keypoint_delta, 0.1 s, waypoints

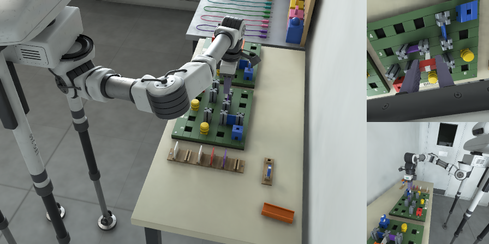R 149 841 1068, 0 100 -1, -23 -1 -97, 27. Base. Camera 1807, 0 69 73, 100 0 0

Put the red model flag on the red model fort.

R470500549494500476506500528 B500500500
